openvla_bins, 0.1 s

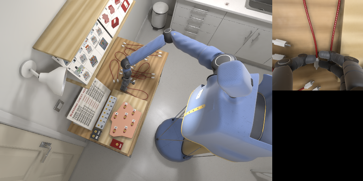R -104 -33 1757, -10 45 89, -47 76 -44, 6, tips 0 -16 159, 15 12 160, -15 13 160. Base. Camera 2438, 0 -38 -93

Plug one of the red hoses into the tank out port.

128 128 128 128 128 128 6 128 125 128 128 127 128 128 132 128 128 128 128
